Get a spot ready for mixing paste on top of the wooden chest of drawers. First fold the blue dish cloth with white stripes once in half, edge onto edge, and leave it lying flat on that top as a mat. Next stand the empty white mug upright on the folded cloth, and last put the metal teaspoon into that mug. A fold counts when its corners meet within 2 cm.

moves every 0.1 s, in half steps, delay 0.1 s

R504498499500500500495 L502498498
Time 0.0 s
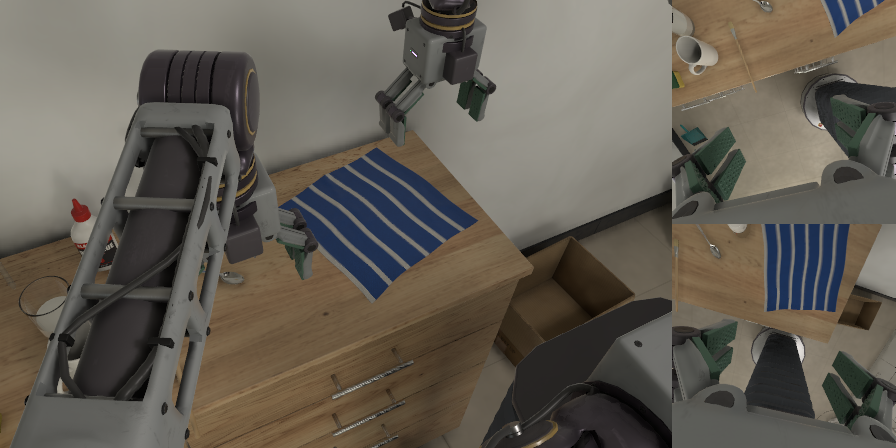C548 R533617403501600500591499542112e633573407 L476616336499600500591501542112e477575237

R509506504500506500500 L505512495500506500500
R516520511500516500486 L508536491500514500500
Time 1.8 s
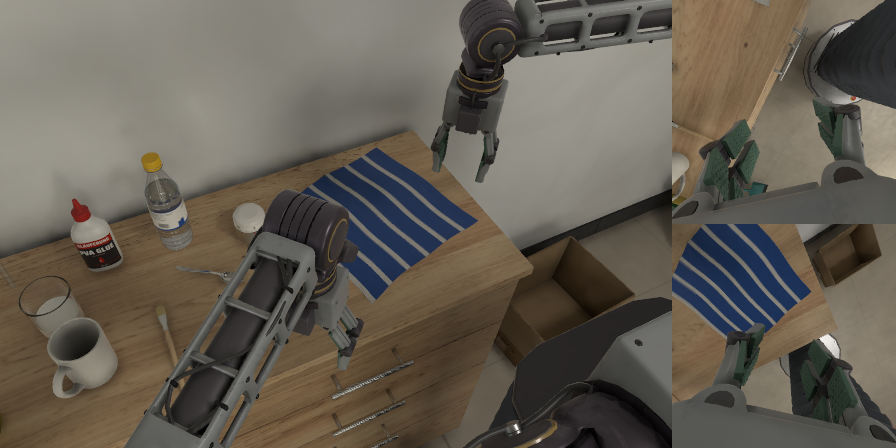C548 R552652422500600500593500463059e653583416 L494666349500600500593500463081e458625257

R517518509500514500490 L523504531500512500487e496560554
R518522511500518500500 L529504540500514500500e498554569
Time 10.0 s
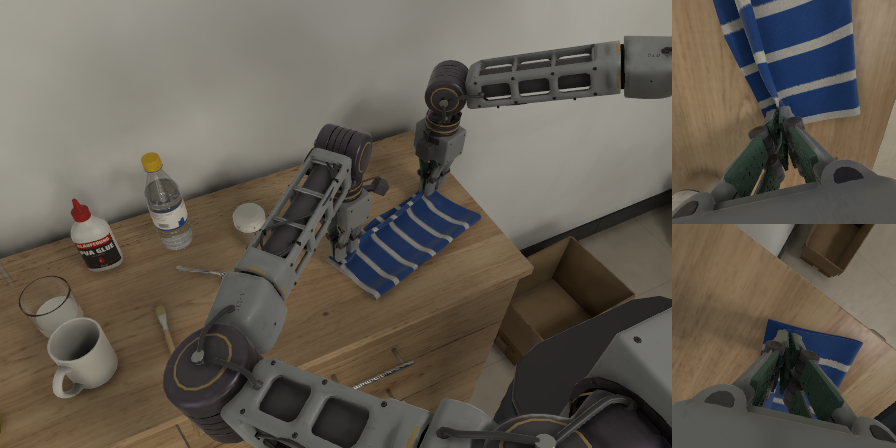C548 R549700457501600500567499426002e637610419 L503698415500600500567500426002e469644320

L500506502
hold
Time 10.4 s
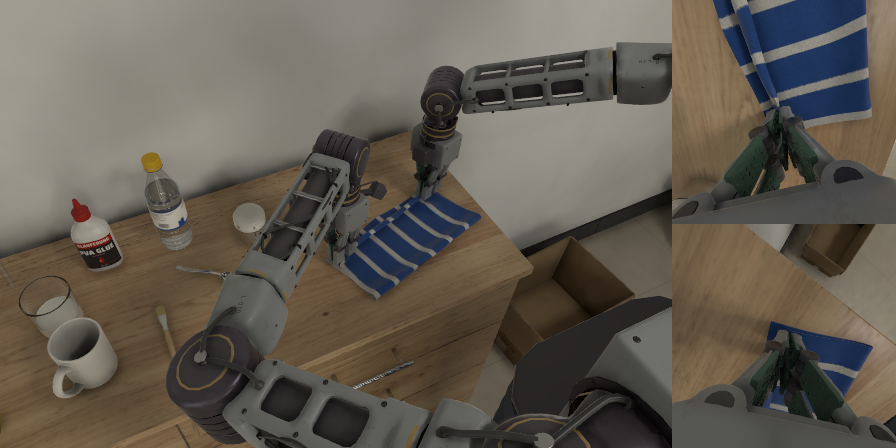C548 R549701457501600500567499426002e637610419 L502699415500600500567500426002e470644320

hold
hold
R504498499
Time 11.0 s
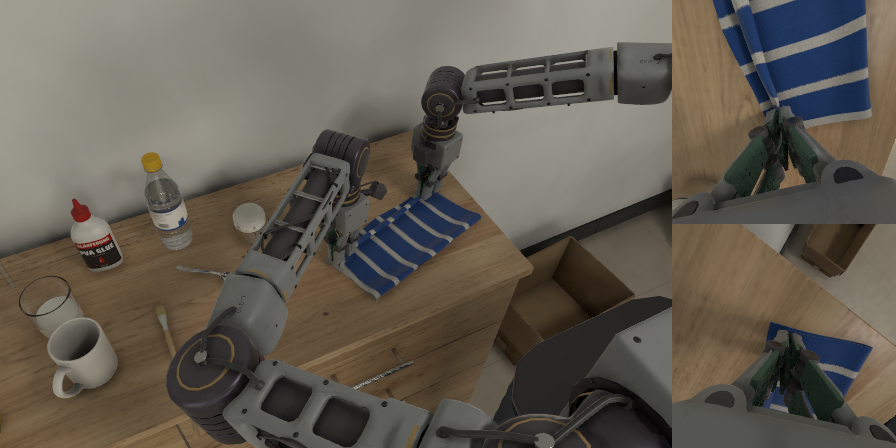C548 R549702457501600500567500426002e637611419 L502699415500600500567500426002e470644320

R502496500500500502508 L500496498500500500510
R500496502 L498496502500500502508
R497494506500500500516 L495494505500500502518
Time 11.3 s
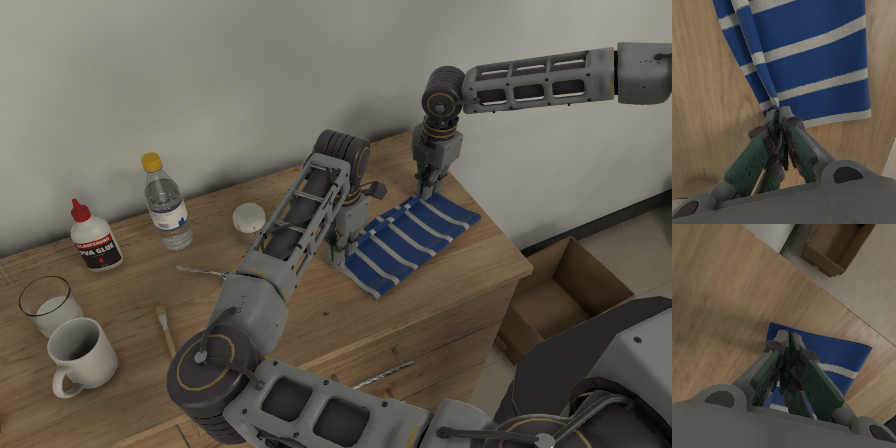C548 R549701458500600500567500426009e637611419 L502699415500600500567500426002e470644320

R495492507 L495492507
R493490507500500500511 L494490509500500500528e502490511
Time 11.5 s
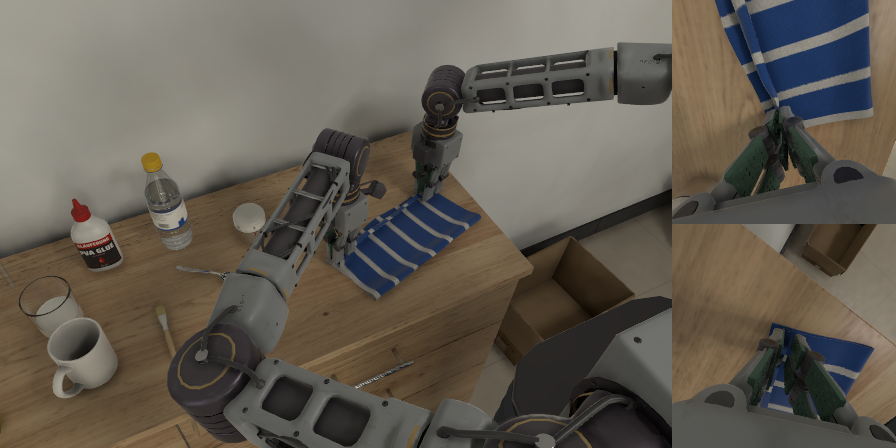C548 R548701458500600500567500426021e636611419 L501699416500600500567500426002e470644321

R493488505 L495488507
R495484505502500500508 L495484507500500500531
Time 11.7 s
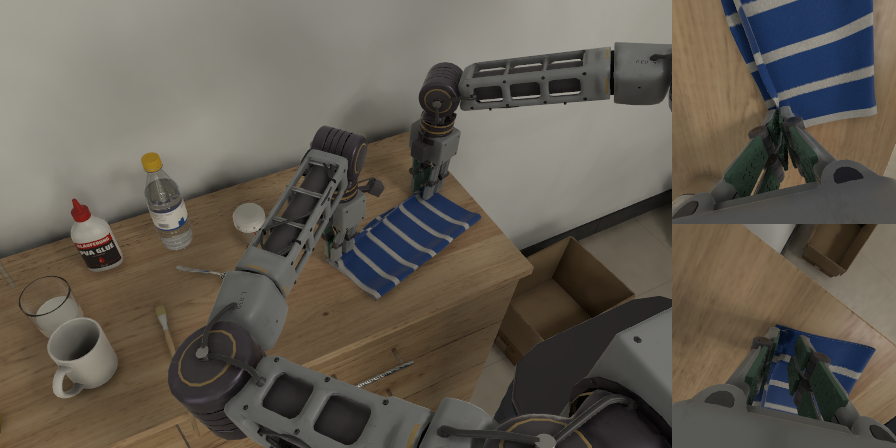C548 R547701459500600500567499426030e635611419 L501698417500600500567500426011e470643321

R499472504 L497472504
R502458498500500500511 L502458500502500500511
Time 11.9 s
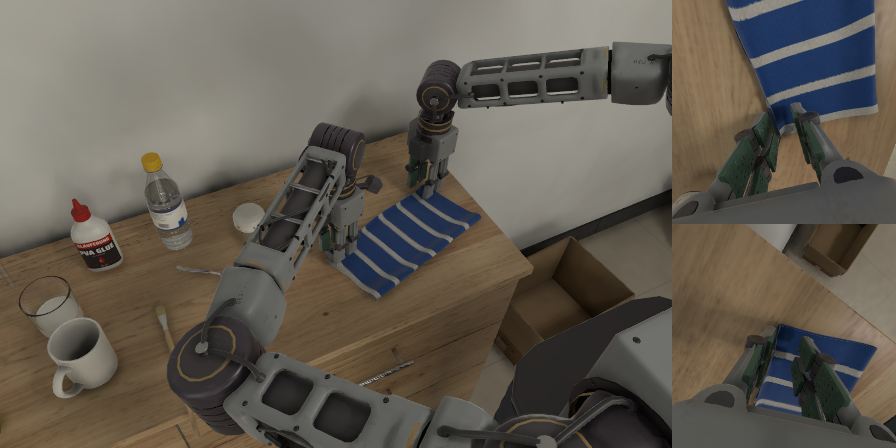C548 R547699460500600500567500426037e635610418 L500696418500600500567500426037e470642322

R505442497 L505442497
R505432495500500500510 L503432494500500500510
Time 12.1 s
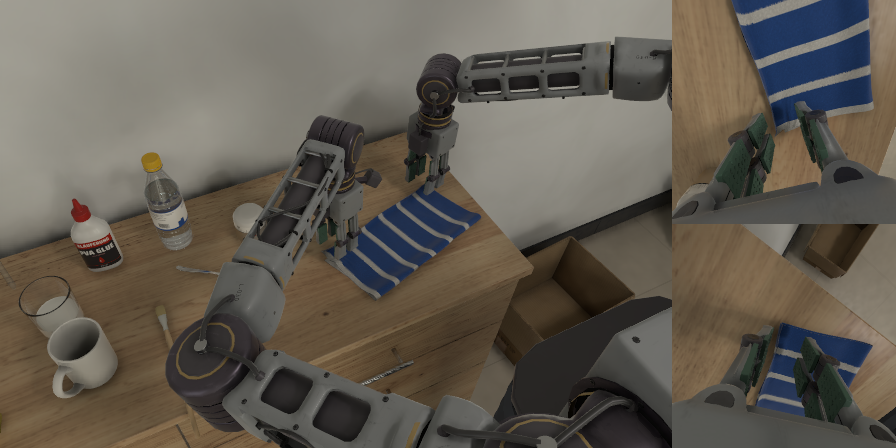C548 R547694460500600500567500426048e636608419 L500692418500600501567501426048e469640322

R505436495e501470496 L503436496
R503452496 L502452498
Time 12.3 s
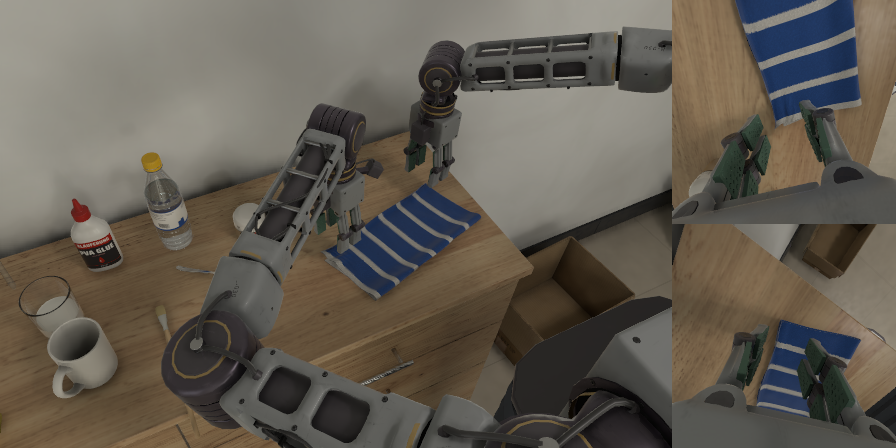C548 R547687460500600500567500426055e637604418 L500685418500600501567501426055e469638322

R502474498 L504474499
R502490498
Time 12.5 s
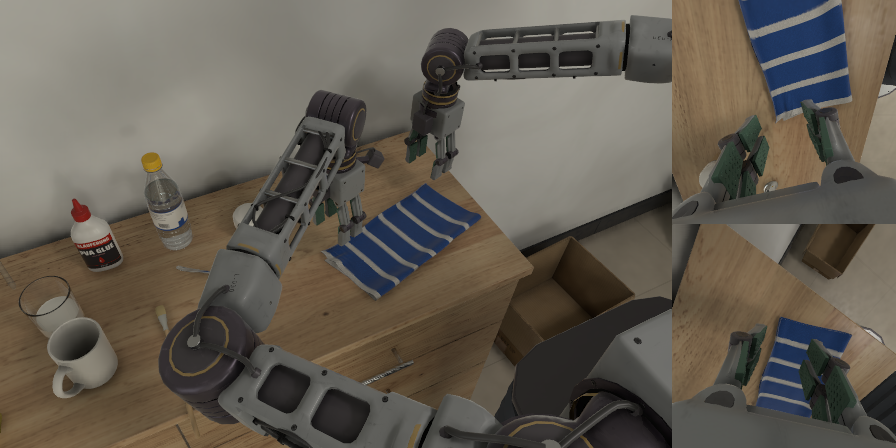C548 R547683460500600500567500426055e637602418 L500681418500600500567500426055e468637323

hold
hold
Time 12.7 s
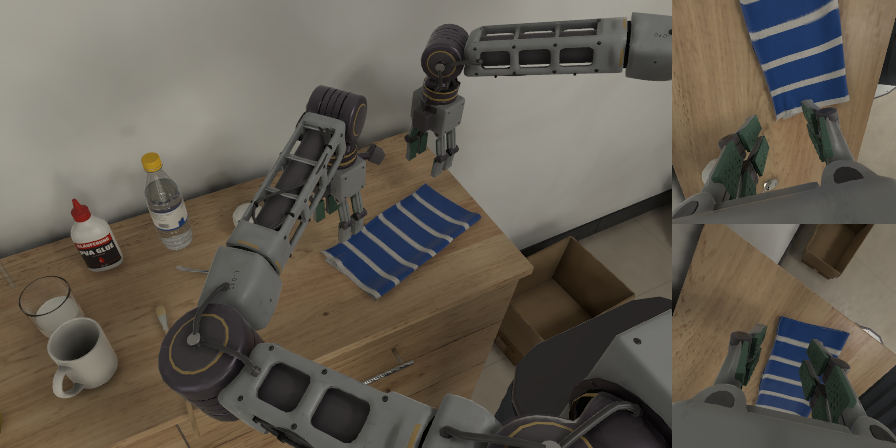C548 R547683460500600500567500426055e637602418 L500680418500600500567500426055e469637323

L491514504500500500486
L479532512500500500464
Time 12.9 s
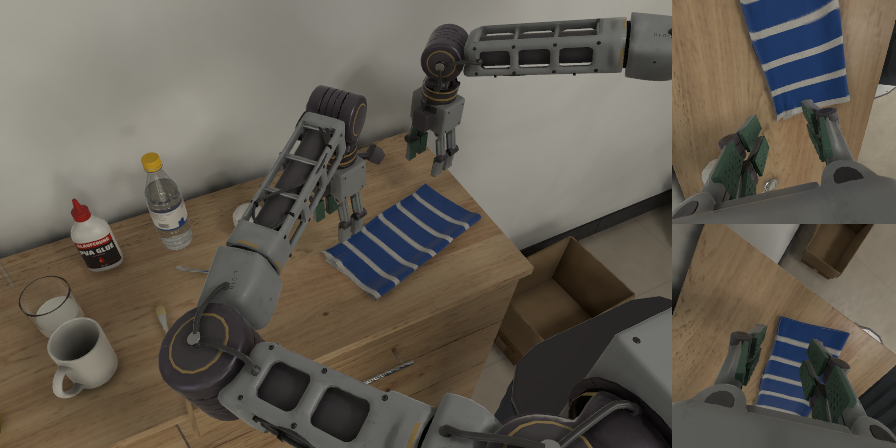C548 R547683460500600500567500426055e637602418 L500680418500600500567500426054e469637323

L468548519
L465554522500500500465
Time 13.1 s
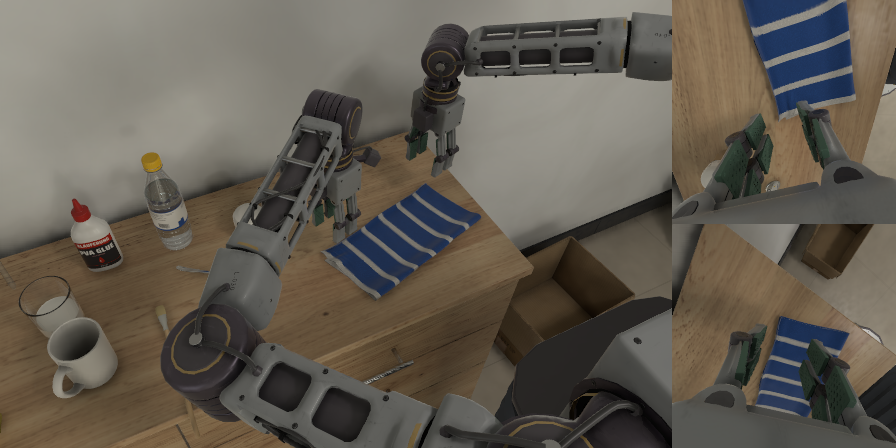C548 R547683460500600500567500426055e637602418 L497685420500600500567500426025e469639323

L467556522
L472550519
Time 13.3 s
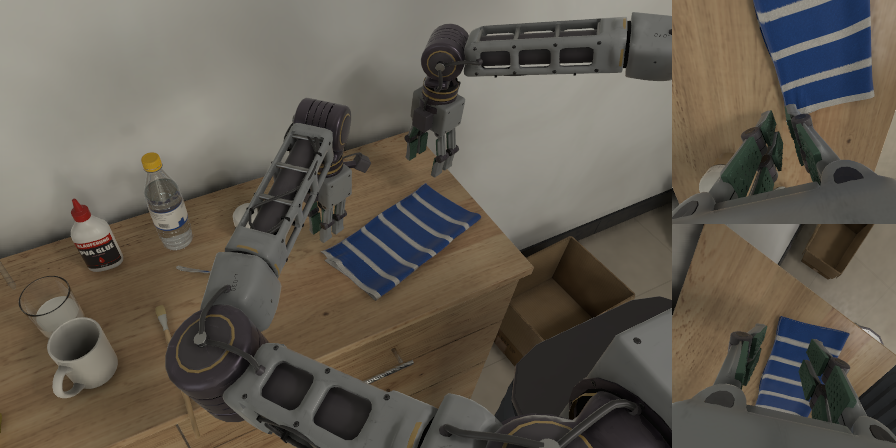C548 R547683460500600500567500426055e637602418 L493691422500600499567499426002e471641324

L481542513
L493534505
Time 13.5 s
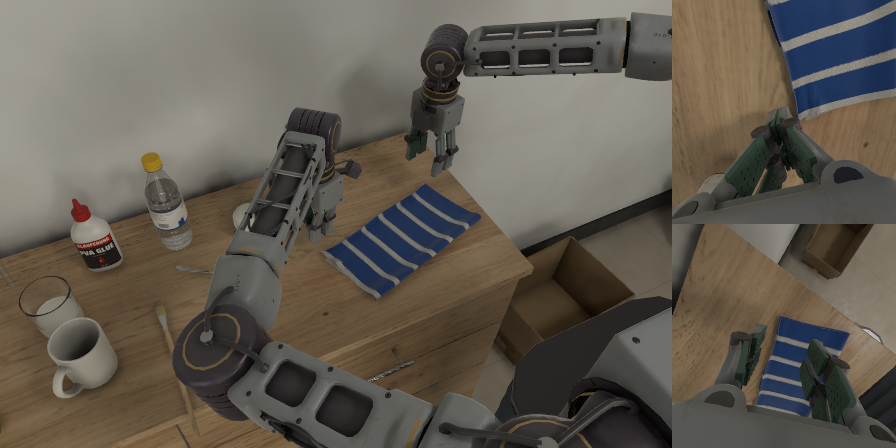C548 R547683460500600500567500426055e637602418 L490697425501600499567499426000e472642325

L503526496e505504505
L505522493
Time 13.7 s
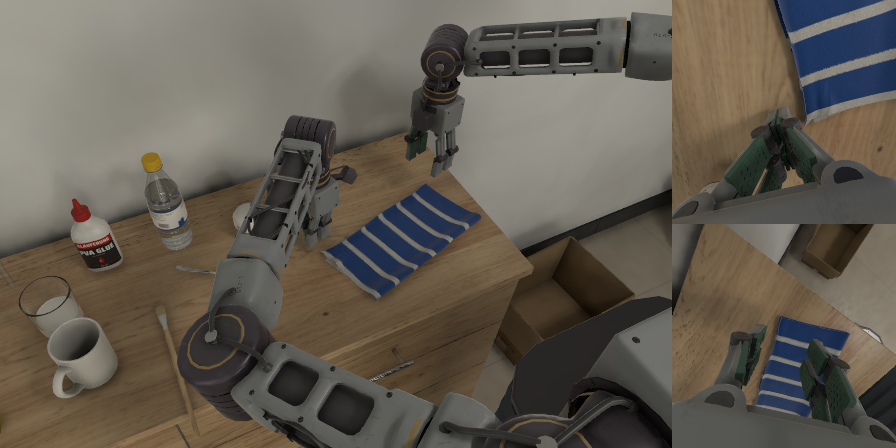C548 R547683460500600500567500426055e637602418 L490701425500600500567499426000e472643325

L510510490
L515502484
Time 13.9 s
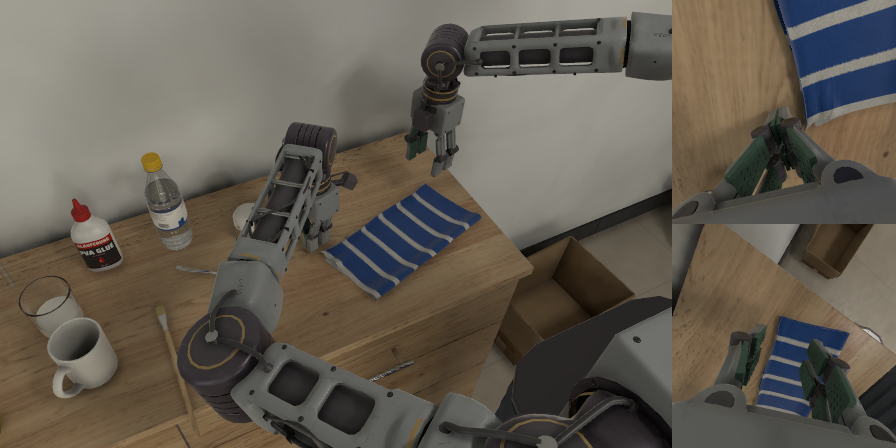C548 R547683460500600500567500426055e637602418 L490703424500600500567500426000e472643324

L517496483
L515496482
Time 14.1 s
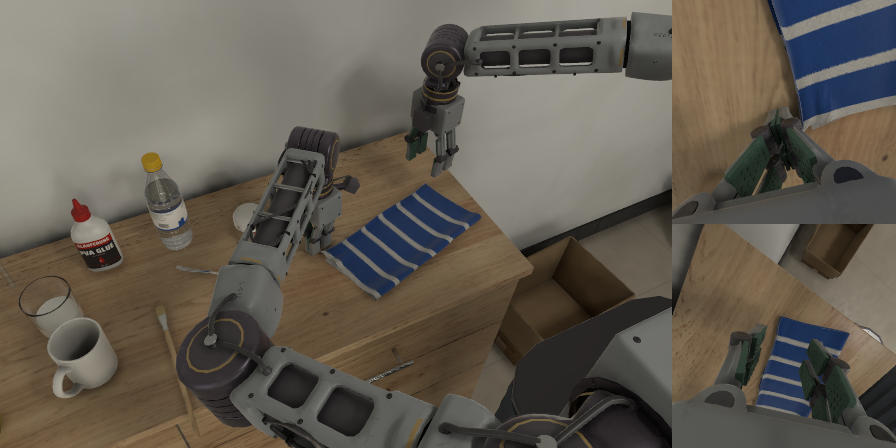C548 R547683460500600500567500426055e637602418 L492703423500600500567500426000e471644323

L515496482
L515496482
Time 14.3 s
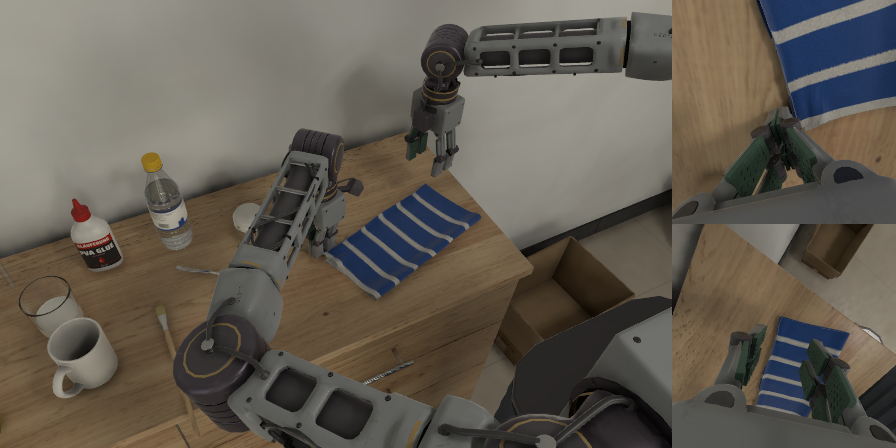C548 R547683460500600500567500426055e637602418 L493703421500600500567500426000e470644322

L512498488
hold
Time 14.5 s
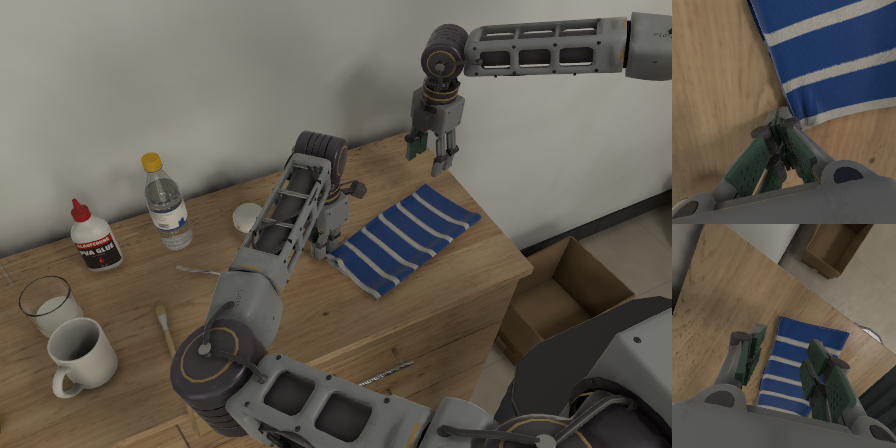C548 R547683460500600500567500426055e637602418 L495703419500600500567500426000e470644321

hold
hold
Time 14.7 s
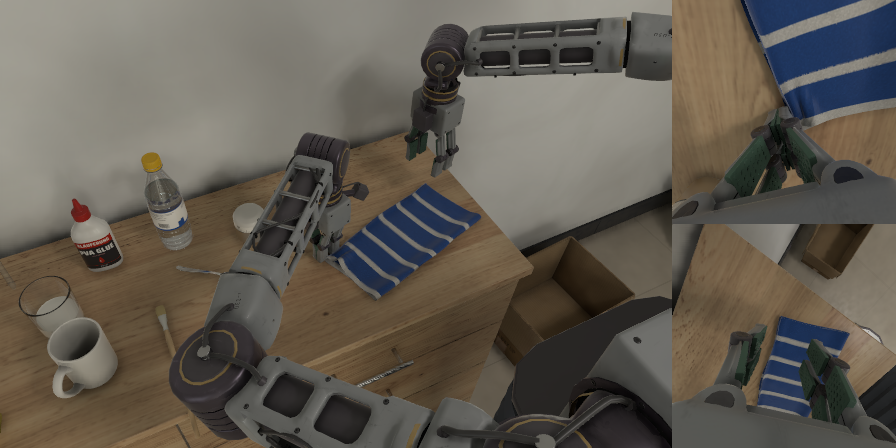C548 R547683460500600500567500426055e637602418 L495703419500600500567500426000e470644321

L495490507
L487484516500500500510
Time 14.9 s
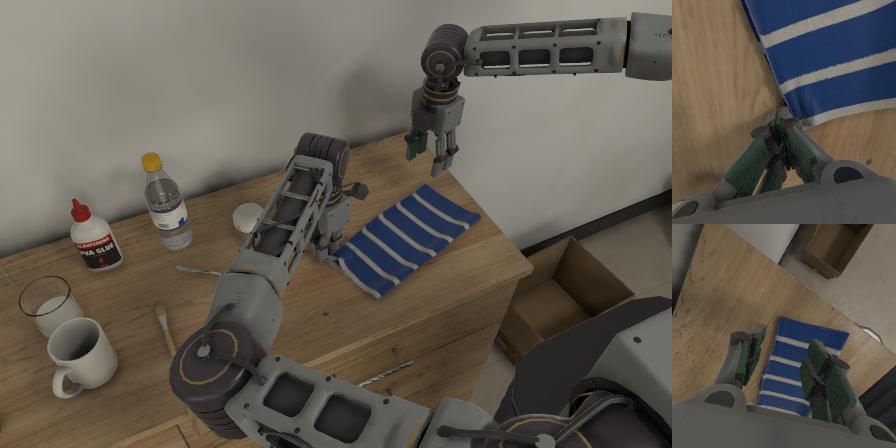C548 R547683460500600500567500426055e637602418 L494703420500600500567500426000e470644321

L485474518500500500508
L490468512500500500524
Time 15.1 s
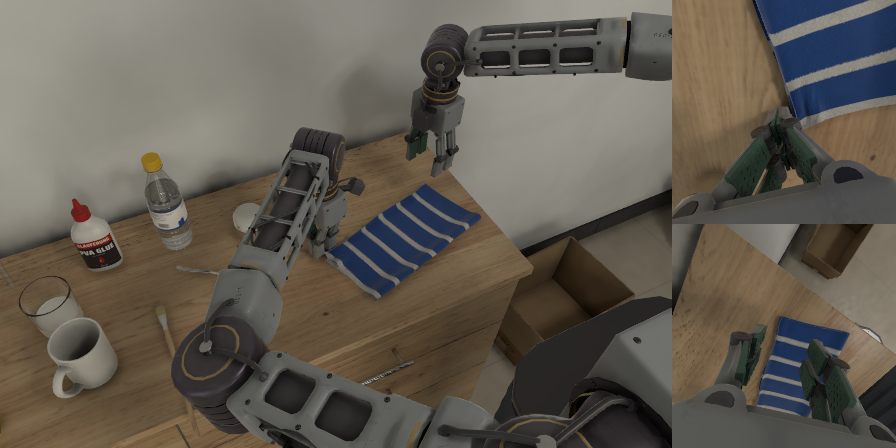C548 R547683460500600500567500426055e637602418 L492701422501600500567499426007e471643323

L495456503
L501446496502500502535
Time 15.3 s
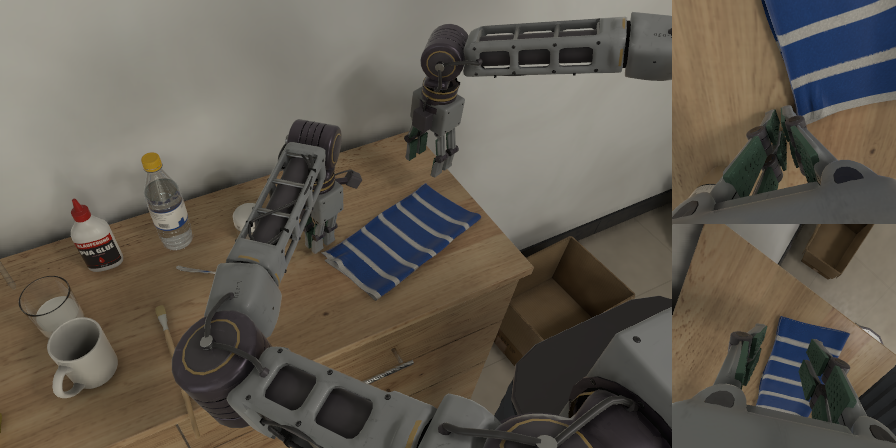C548 R547683460500600500567500426055e637602418 L492697423501600500567500426016e471642323

L503440492
L505440493500500500521
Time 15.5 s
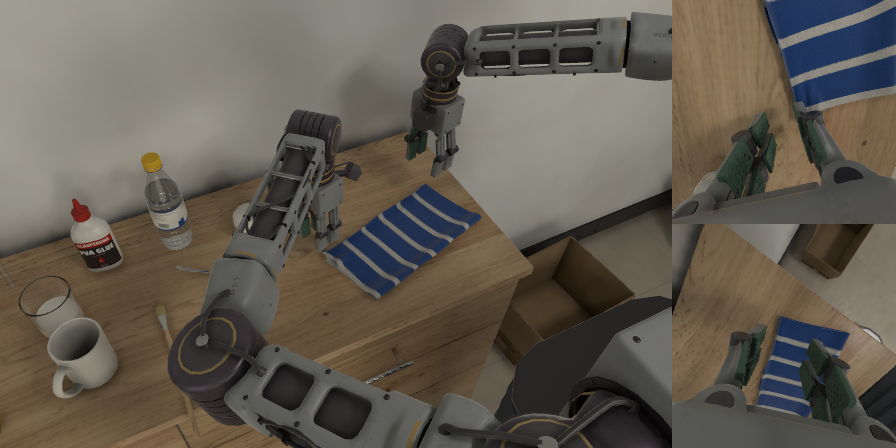C548 R547683460500600500567500426055e637602418 L492691422500600501567501426041e470640323

L505446495
L505454495
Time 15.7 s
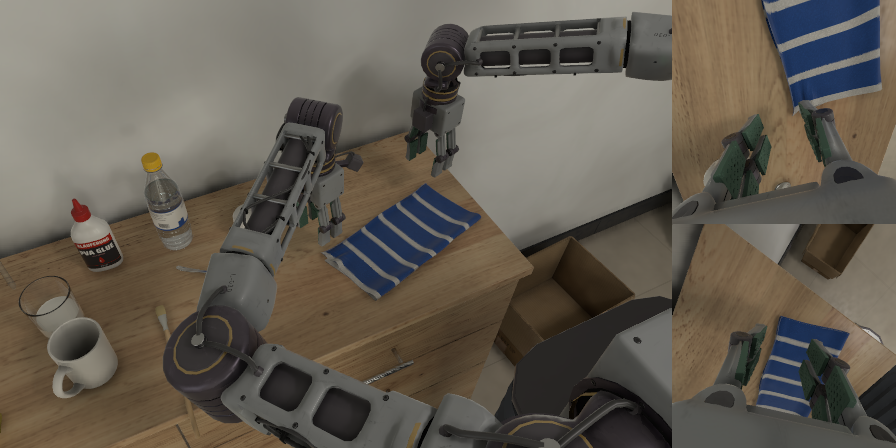C548 R547683460500600500567500426055e637602418 L492685421500600500567500426055e469638323

L503470496
hold
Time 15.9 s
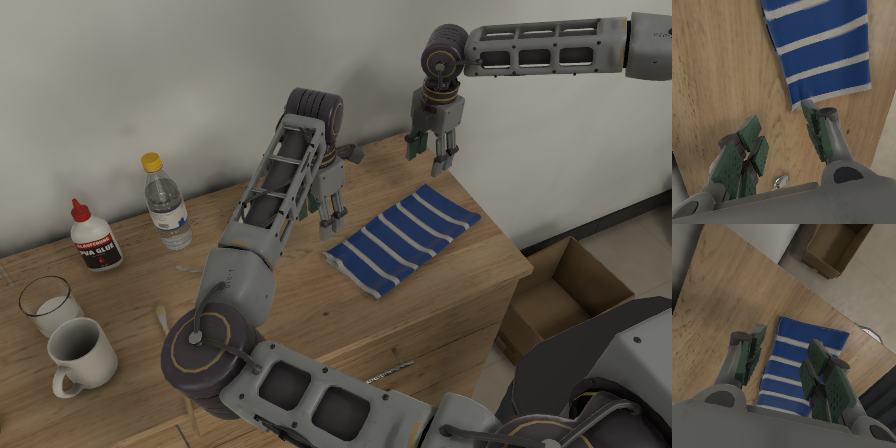C548 R547683460500600500567500426055e637602418 L492682421500600500567500426055e469637323

hold
hold
hold
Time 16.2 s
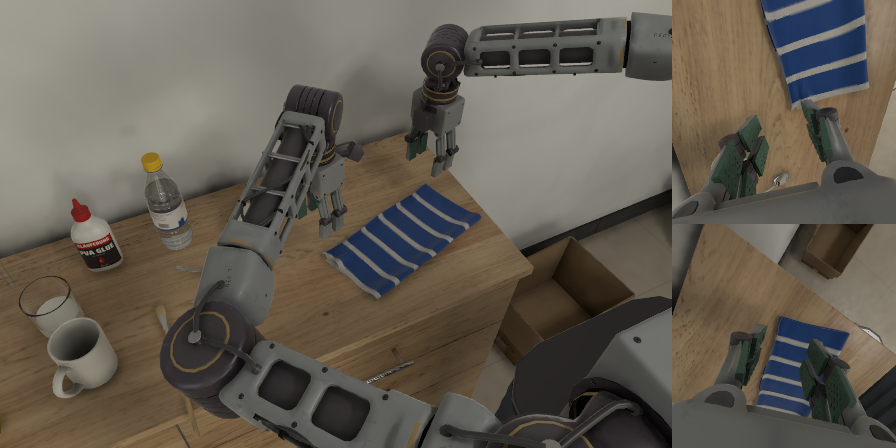C548 R547683460500600500567500426055e637602418 L492682421500600500567500426055e469637323

hold
L504496499
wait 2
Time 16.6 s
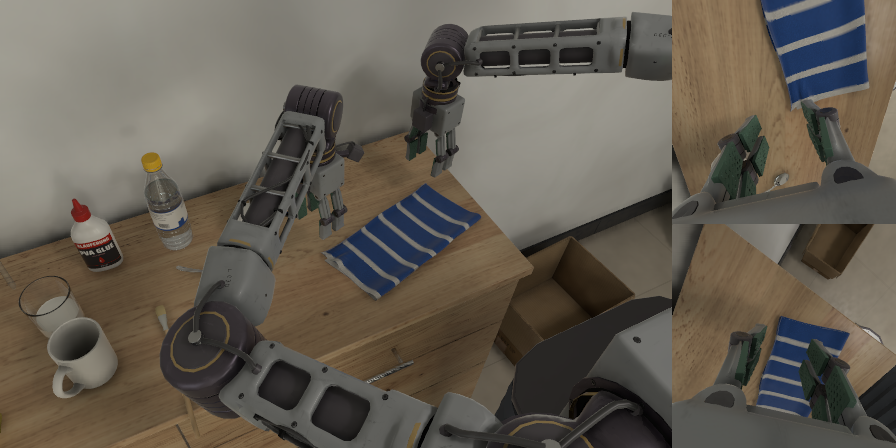C548 R547683460500600500567500426055e637602418 L492682421500600500567500426055e469637323

hold
R510476502 L490480490500492500500
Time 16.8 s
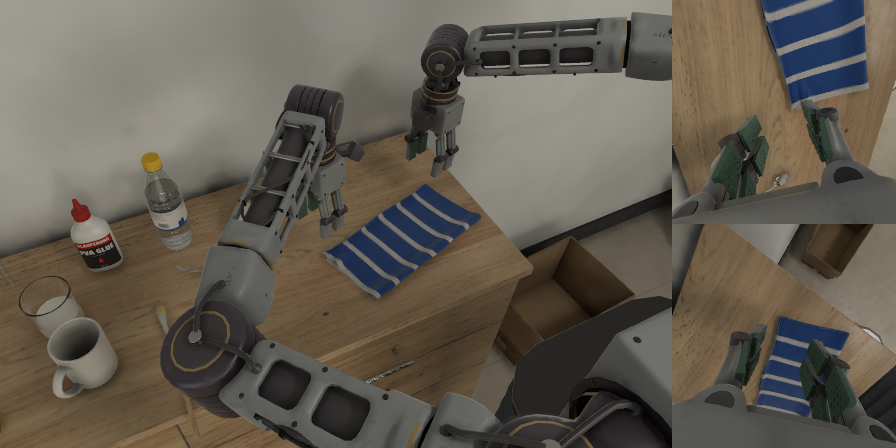C548 R547683460500600500567500426055e637602418 L492682421500600500567500426055e469637323

R519454508 L475462479500484500500e488482488
R534430516 L452448463500476500500
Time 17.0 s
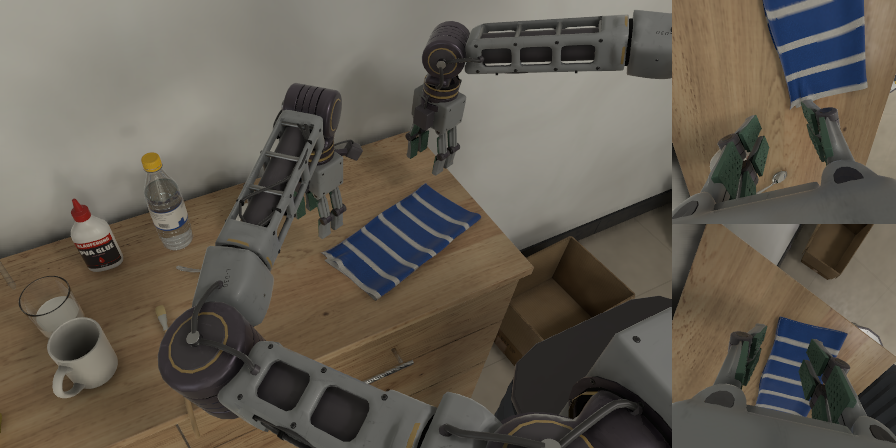C548 R548679461500600500567500426055e639600418 L489678420500600500571500430055e467635321

R547420523 L434448449500470500509
R566426537 L414460439500468500500
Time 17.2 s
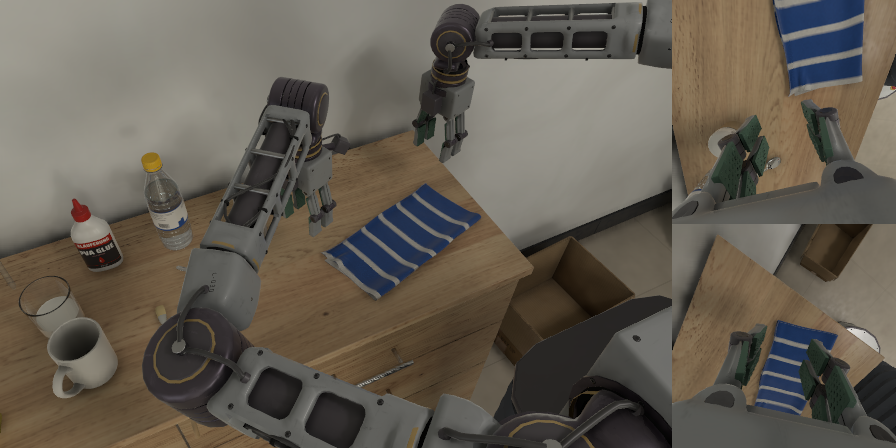C548 R553671463500600500567500426055e643596419 L483673414500600500578500438055e464633316

R583444546 L404478436500470500516
R594462554 L399492431498472500500
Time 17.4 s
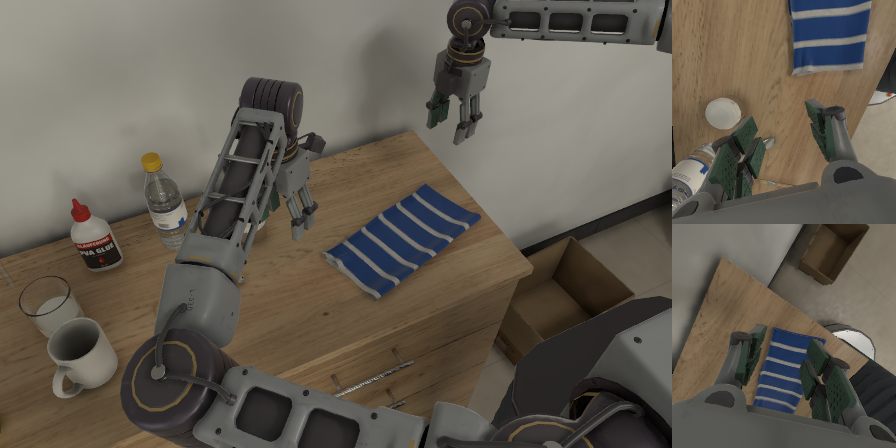C548 R561665468500600500567500426055e650594419 L472671408500600501585500447071e461632308

R590474551 L403496431498474500507
R574484540 L403498431500474502500e481486436
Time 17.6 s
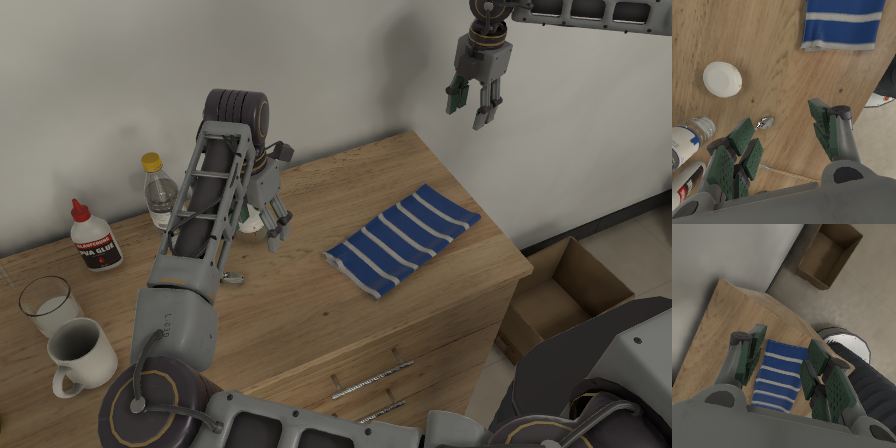C548 R570662474500600500567500426055e656594419 L462671400501600500589500455078e458631301

R554486528e520498500 L403498431500476502508e483482438
R530490514 L399498429500476502500
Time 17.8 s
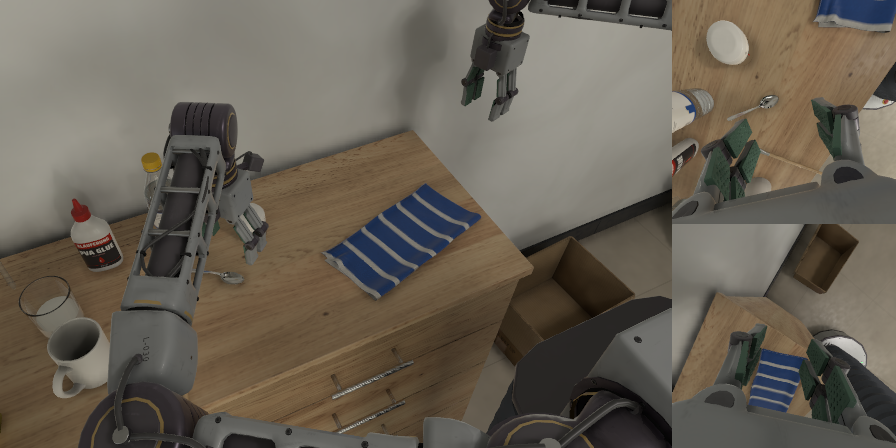C548 R576661477500600500567500426055e660593419 L451671393500600500593500464086e456629293

R511494504 L401498429500476500508
L401500429500474500500
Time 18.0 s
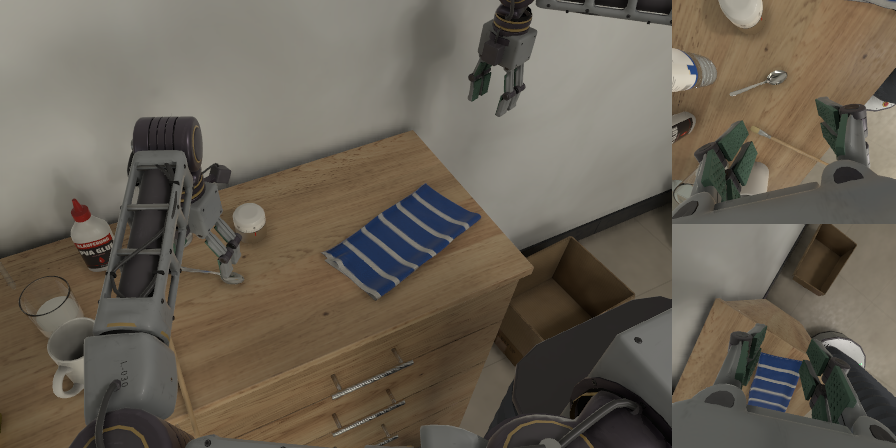C548 R578660478500600500567500426055e660593419 L441671386500600500596500472093e456628286

L401500431500474500507
L403498431500474502500
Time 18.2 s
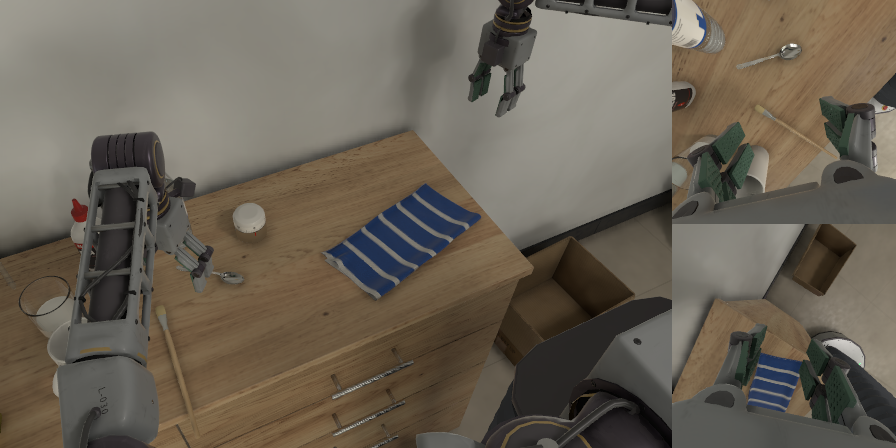C548 R577661478500600500567500426055e660593419 L430671379500600501598500481100e455627281

L401498429498476502508
L403496431500476502500
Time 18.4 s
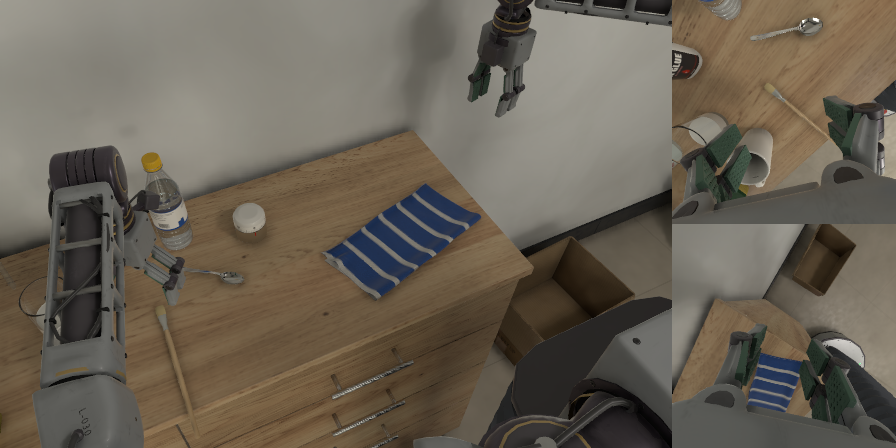C548 R577661478500600500567500426055e660593419 L419672371500600500600500490107e455626277

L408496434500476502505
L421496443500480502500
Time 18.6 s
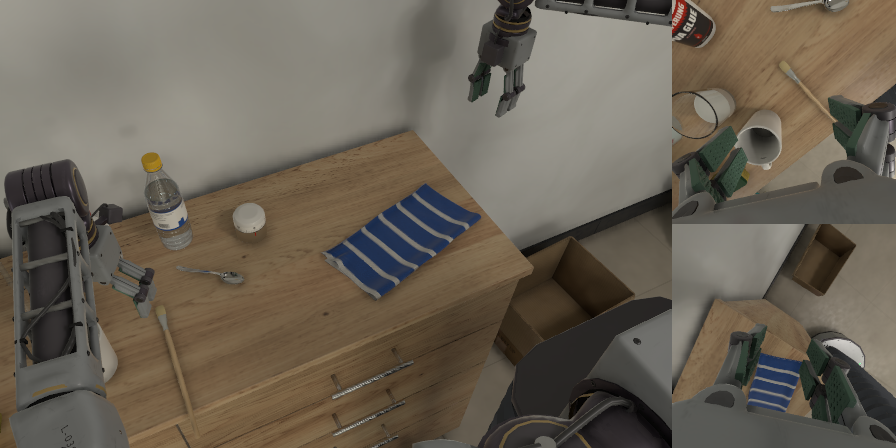C548 R578661478500600500567500426055e660593419 L409672364500600500600500499112e455625274

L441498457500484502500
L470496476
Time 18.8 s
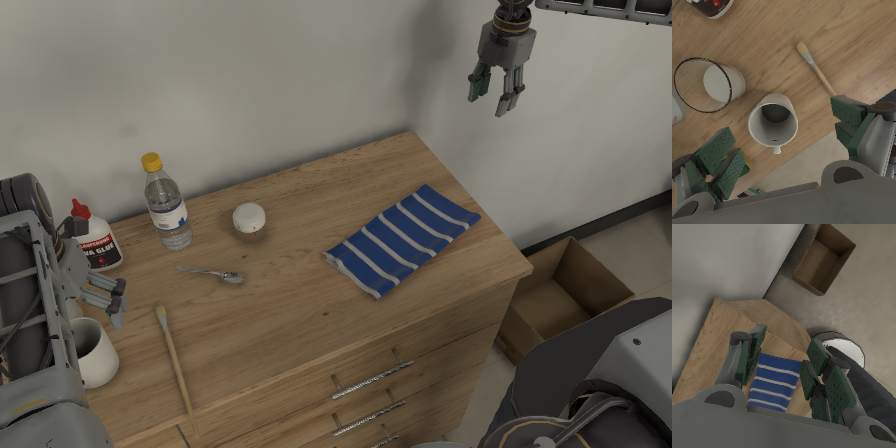C548 R577661478501600500567500426055e660593419 L402672360500600500600500505112e455625274

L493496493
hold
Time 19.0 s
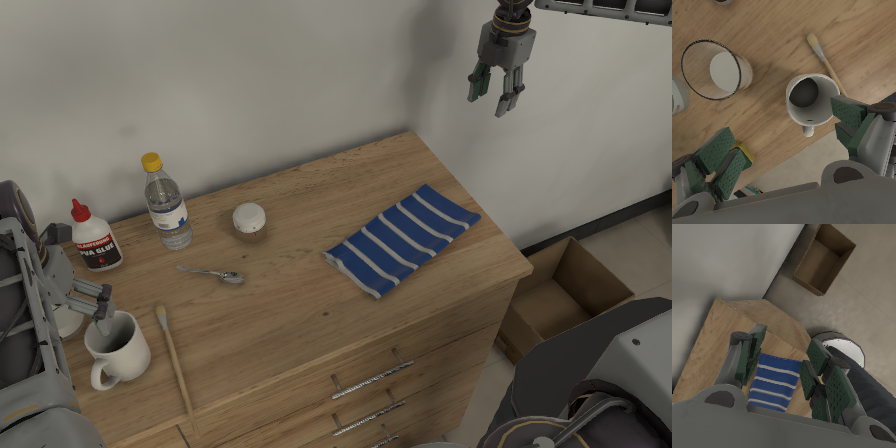C548 R577661478501600500567500426055e660593419 L400672359500600500600500507112e455624273

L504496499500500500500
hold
